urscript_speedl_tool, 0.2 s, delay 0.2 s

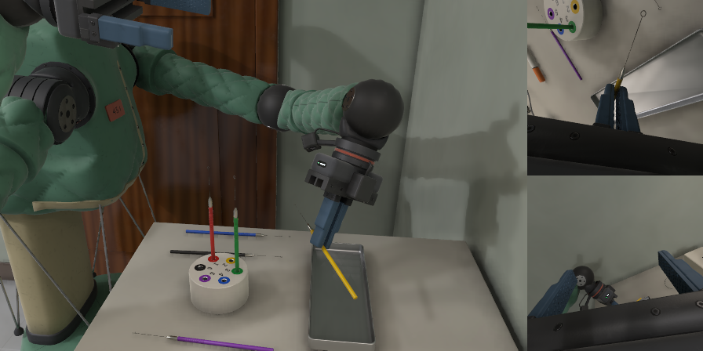R -90 72 556, 97 15 -21, -23 16 -96, 110. L 88 398 615, -35 88 -33, 76 47 45, 5. Camera 493, 0 43 90, 100 0 0

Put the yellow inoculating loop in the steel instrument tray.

speedl(in_tool([0.000, 0.000, 0.000, 0.00, 0.00, 0.00]), a=5) # right
rq_move(0) # right
speedl(in_tool([-0.012, 0.043, 0.030, -0.28, -0.01, 0.63]), a=5) # left
rq_move(255) # left
